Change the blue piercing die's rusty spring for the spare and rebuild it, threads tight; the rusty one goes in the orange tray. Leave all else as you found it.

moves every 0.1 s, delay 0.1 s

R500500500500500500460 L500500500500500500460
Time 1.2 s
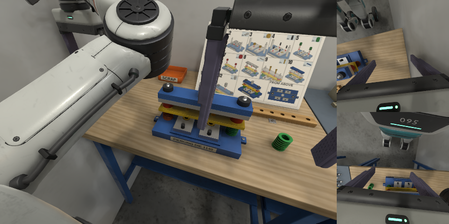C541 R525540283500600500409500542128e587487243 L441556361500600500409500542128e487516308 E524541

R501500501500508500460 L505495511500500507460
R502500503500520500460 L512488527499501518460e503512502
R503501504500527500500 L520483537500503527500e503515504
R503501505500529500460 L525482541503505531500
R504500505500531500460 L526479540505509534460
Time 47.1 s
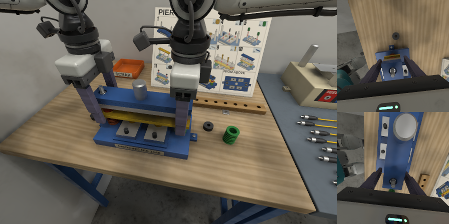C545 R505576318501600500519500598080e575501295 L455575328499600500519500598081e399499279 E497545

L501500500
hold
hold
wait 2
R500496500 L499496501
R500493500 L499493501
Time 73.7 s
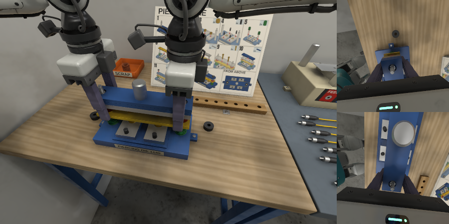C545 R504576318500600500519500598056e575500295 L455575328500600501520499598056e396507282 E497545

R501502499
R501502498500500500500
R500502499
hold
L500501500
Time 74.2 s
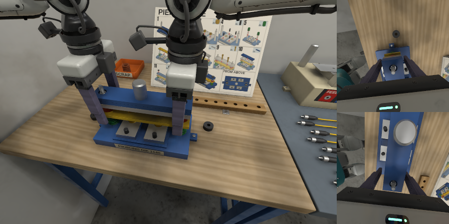C544 R504575318500600500519500598080e575500295 L455575328500600500519500598080e395507282 E497545

hold
hold
hold
R517500498 L487499503
R534500497 L472500507
R544505505 L462505514e483506490
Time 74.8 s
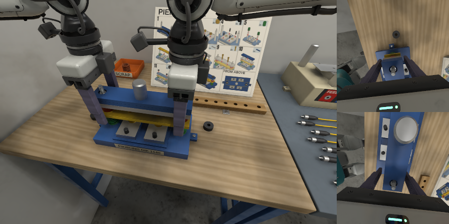C545 R509576318500600500519500598080e582501293 L451576329500600500520500598080e392508280 E497545

R546512515 L458511520
R538515522 L467515521
R525514522e511509499 L480515518
R512508514 L491509510
L497502503
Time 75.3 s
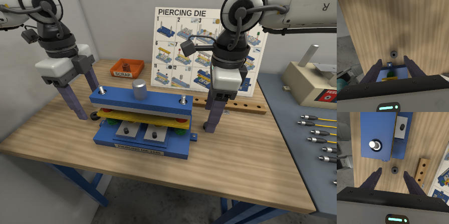C545 R528583326500600500519500598080e594507290 L435582338500600499520501598080e388513280 E497545

hold
hold
hold
R500500500
hold
R500505500500500500466 L500506500500500500466
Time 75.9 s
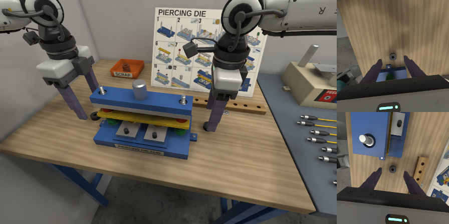C544 R529583327500600500519500598080e594507290 L434582339500600500520500598080e388513280 E497545

R500515500 L500516500
R500521500 L499521500
R501520500 L499520501
R500514499 L500515500
R500507500 L500508500
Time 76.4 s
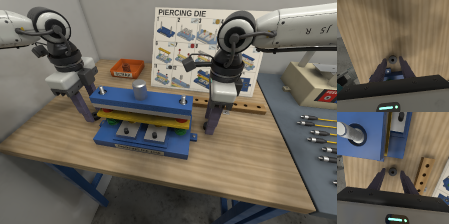C545 R529592327500600500519500598046e594511292 L434592339500600500519500598046e388517281 E497545

R500503500500500500474 L500503500501500499474
R500502500 L500501500
L500501500500500500500
hold
hold
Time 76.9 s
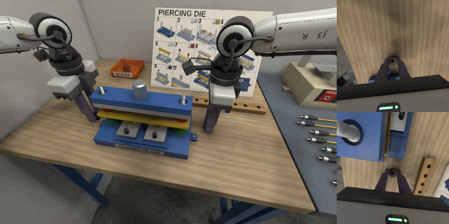C544 R529593327500600500519500598031e594511292 L434593339500600500519499598029e387518281 E497545

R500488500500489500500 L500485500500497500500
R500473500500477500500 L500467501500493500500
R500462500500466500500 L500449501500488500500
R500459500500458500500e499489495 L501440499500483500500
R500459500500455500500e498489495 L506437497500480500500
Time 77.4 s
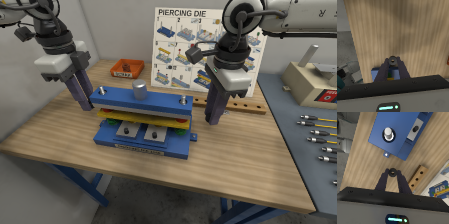C545 R529578327500600500470500595031e595508290 L434573339500600501501499600029e389510278 E497545

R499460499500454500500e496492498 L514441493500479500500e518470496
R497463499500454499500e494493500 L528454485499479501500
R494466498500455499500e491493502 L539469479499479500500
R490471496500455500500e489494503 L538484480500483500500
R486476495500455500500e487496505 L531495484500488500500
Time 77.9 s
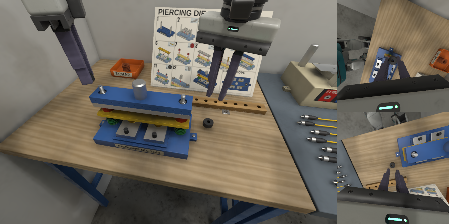C544 R526558326500600500408500538020e591504290 L450550331499600501464499593029e399496277 E497545

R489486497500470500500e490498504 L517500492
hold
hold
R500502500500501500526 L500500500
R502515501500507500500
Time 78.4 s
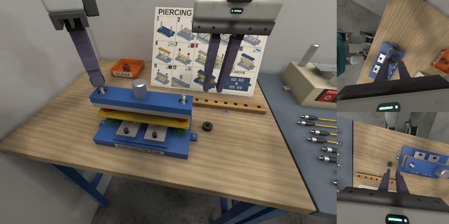C544 R523554325500600500401500513020e589503291 L454550329500600500459500591029e401495277 E497545

R504531502500514500500
R506545503500521500500
R506552504500525500500
R505547503500522500500e507514503
R504535502500516500500e505509501
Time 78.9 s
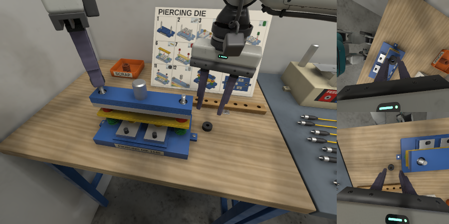C545 R526578326500600500412500548046e593511293 L454550329500600500459500591029e400495277 E497545

R502518501500509500500
hold
hold
hold
hold
R503510500
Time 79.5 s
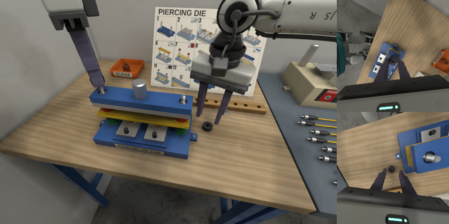C544 R527582327500600500416500555046e594513293 L454550329500600500459500591029e401495277 E497545

R505521499500500501500
R503522499
R501518499
R500511500
R500506500500500500474
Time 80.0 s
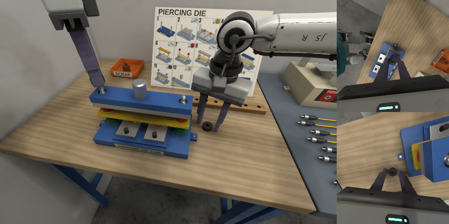C544 R528592326500600500417500555046e596517294 L454550329500600500459500591029e401495277 E497545

hold
R500501500
hold
hold
hold
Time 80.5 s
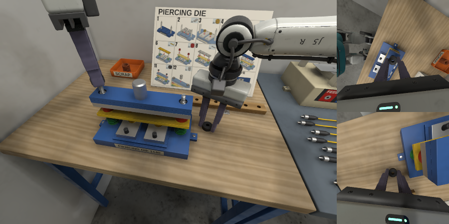C544 R528592326499600500416500555029e596518294 L454550329500600500459500591029e401495277 E497545

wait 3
R500501499
hold
hold
R500484500500492500500
R500465500500482500500
R500448500500472500500e497480494
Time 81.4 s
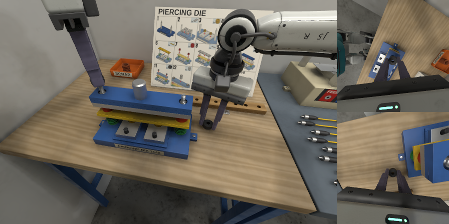C545 R528585326499600500410499543029e596515293 L454550329500600500459500591029e400495277 E497545

R499439499500463499500
R493437497500457499500
R484442494500454499500
R469456489500452500500e470483507
R457471485500452500500e463486509
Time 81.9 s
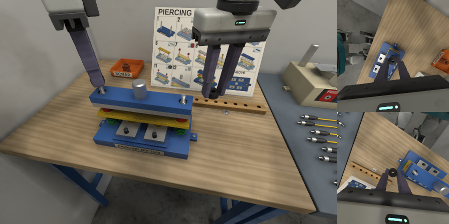C544 R520554323500600500407499463029e587505293 L454550329500600500459499591029e400495277 E497545

R458486485500462500500
R465497488500474500500
R480501493500486500500
hold
hold
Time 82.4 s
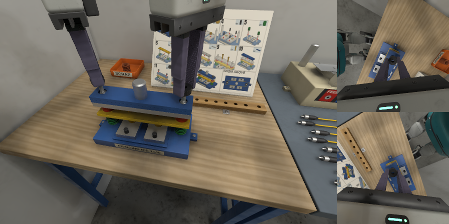C544 R505550318501600500431500427029e574503297 L454550329500600500459500591029e401495277 E497545

R501500500500500501500
hold
hold
R500503501 L500502500
R499506501 L501505499
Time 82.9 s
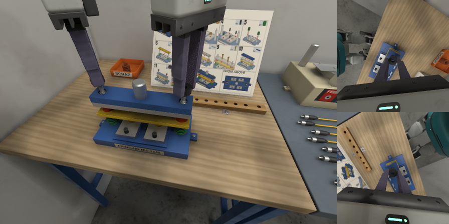C544 R506551318500600500431500427029e575503297 L454550329500600500459499591029e400495277 E497545

R499507501 L501507499
R500506500 L500508500
R500509500 L500509500
R500510500 L500510500
R500506500 L500506500
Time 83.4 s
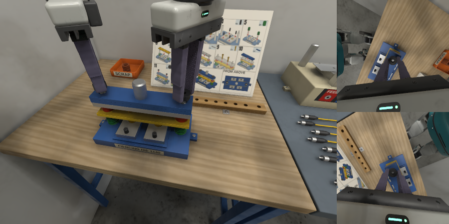C545 R506555318500600500431500427029e575505298 L454555328500600500459499591029e399496278 E497545

R499502500
hold
L500501500499500500500
hold
hold
R499501500500523500500 L500501500500523500500
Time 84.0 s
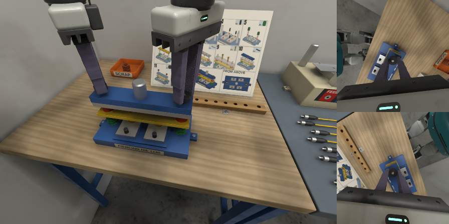C544 R505556318500600500431500427029e575505298 L454556329500600500459500591029e399496278 E497545

R499501500500546500500e501488494 L500501500500546500500
R499501500500554500500 L500501500500554500500
R499501500500555500500 L500501500500555500500
R499501500500554500500e499487492 L500501500500554500500
R499501500500554500500 L500501501500554500500
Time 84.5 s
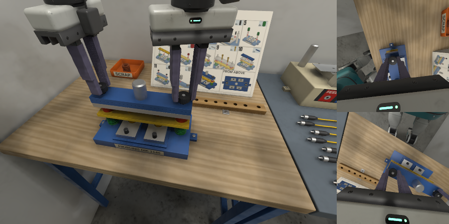C544 R505556318500600500400500506029e576499294 L454556328500600500544500590029e397502281 E497545

R499501500500555500500 L500501501500554500500
R499501500500555500500e497486491 L500501501500554500500e499507504
R499501500500554500500 L500501501500554500500
R499501500500554500500 L500501501500554500500
R499501500500554500500e495485490 L501501501500555500500
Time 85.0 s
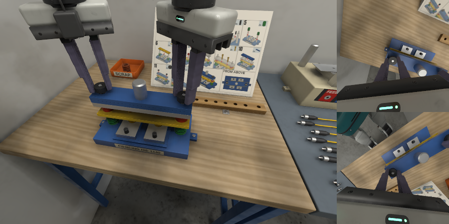C544 R506556319500600500455500589029e575492290 L454556328500600500600500508029e397507283 E497545

R499501500500554500500 L501501501500555500500
R499501500500554500500 L501501501500554500500e501501501
R499501500500554500500e492485488 L501501501500554500500e501497499
R499501501500554500500 L501501501500554500500
R499501501500554500500e491485487 L502501501500554500500e501501501
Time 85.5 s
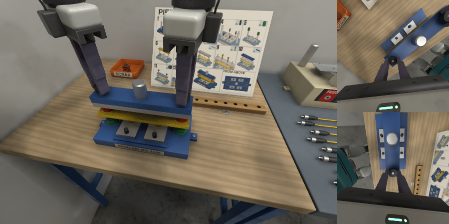C544 R506556318500600500554500584029e572484283 L454556328500600500557500418029e397509284 E497545

R499501501500555500500 L502501501500555500500e501497499
R499501501500555500500 L502501500500555499500
R499501501500554500500 L502501500500554499500e501497499
R499501501500554500500e494494493 L502501500500554500500
R499501501500554501500e499499499 L502501500500555500500
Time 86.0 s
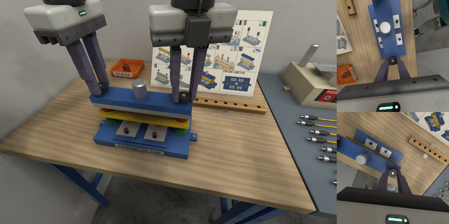C544 R506556318500600500600500495029e567478277 L454556329500600500458500409029e397508284 E497545

R499501501500554501500e501500501 L502501500499555499500e500499500
R499501501500554500500e500501501 L502501499499554500500
R499501501500554500500e499500499 L501501499500554500500
R499501501500554500500e499499498 L501501499499555500500e500499499
R500502501500551500513 L501501499499552500513
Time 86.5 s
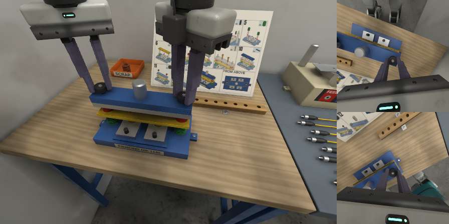C544 R505556318500600500546500411029e566477276 L454556329500600500400500491029e397509284 E497545

R500501501501535500500 L501501499500535500500e500500500
hold
R500501501500483500500 L500501499499483500500
R500501500500458500500 L500500500500457500500
R500500500500447500500 L500499501500447500500e501490495
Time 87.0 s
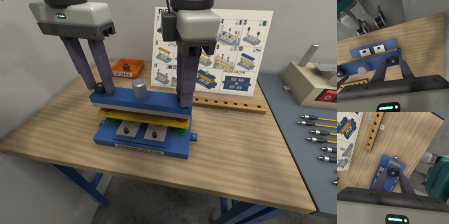C544 R505556319501600500527500404042e567478277 L454556328500600500401500512042e397508284 E497545

R500500500500446500500 L500500500500446500500
R500500500500446500500 L500500500500446500500
R500500500500446500500 L501500500500446500500
R500500500500446500500e508513512 L500500500500446500500e501489495
R500500500500446500500 L500500500500446500500
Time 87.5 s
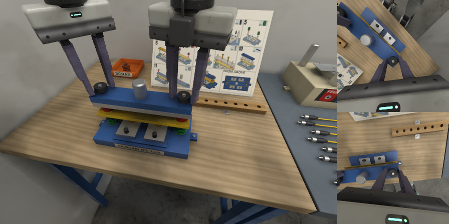C544 R505556319500600500597500475042e572486285 L454556329500600500440500420042e398502281 E497545

R500500500500446500500 L500500499500446500500
R500501500500446500500 L500500500500446500500
R500501500500446500500e504512509 L500500500500446500500e503488493
R500500500500446500500 L500500500500446500500
R500500499500446500500 L500500500500446500500
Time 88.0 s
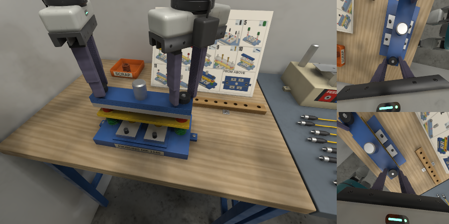C545 R505556319500600501570500571042e575494291 L454556328500600500539500408042e399497278 E497545

R500500500499446500500 L500500501500446500500
R500500500500446500500e500512507 L500500500500446500500e505487492
R500500500500446500500 L500500500500446500500
R500500499500446500500 L500499500500446500500
R499501500500446500500 L500500500500446500500
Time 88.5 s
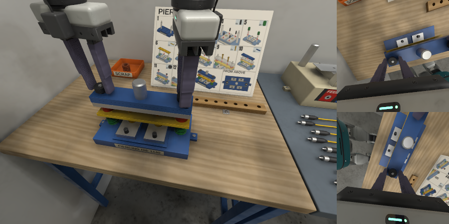C544 R505556318500600500474500596042e576501296 L454556329500600500599500487042e402491275 E497545

R500501500500446500500e499509506 L500500500500446501500e508486492
R500500500500446500500 L500500499500446501500
R500499500500446500500 L500500500500445500500e506491495
R500500500500446499500e498508504 L500500500500446500500e504496497
R500500500500446500500e499500500 L500500501500446500500e501500499
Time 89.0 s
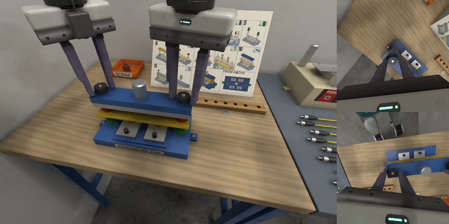C544 R505556318500600500403500526042e575507298 L454557328500600500561500580042e405486271 E497545

R500500500500446500500 L500500500500446500500e499502501
R500500500500446500500e500498499 L500500500500446500500e500499500
R500501500500449500478 L500500500500449500478
R501500500500465500500e500501501 L500500499500465500500
R501500500500483500500 L500500500500483500500
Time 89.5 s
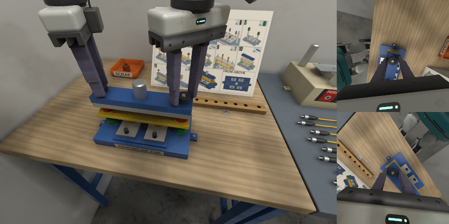C544 R505557318500600499425500434042e576507299 L454556329500600500468500595042e407484270 E497545

hold
R500500500500499500500 L500500500500499500500
hold
hold
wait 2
R500500500500523500500 L500500500500523500500
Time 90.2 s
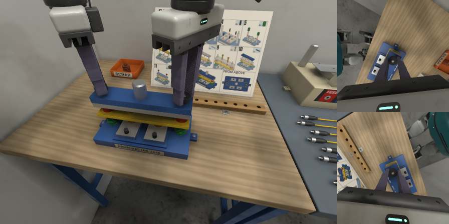C544 R505557318500600500431500427029e576508299 L454557329500600500459500591029e407484270 E497545

R500500500500547500500 L500500500500547500500
R500500500500554500500e500487493 L500500500500554500500
R499500500500554500500 L500500500500554500500
R499500500500554500500 L500500500500554500500
R499500500500554500500 L500500501500554500500
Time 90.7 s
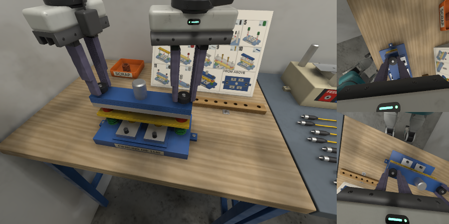C544 R505556318500600500401500516029e576502296 L454556328500600500553500585029e402491274 E497545

R499500500500554500500e499486492 L500500501500554500500e495510506
R499500500500554500500 L500500501500554500500
R499500500500554500500 L500500501500554500500
R499500500500554500500e497486491 L501500501500554500500
R499500500500554500500 L501500501500554500500
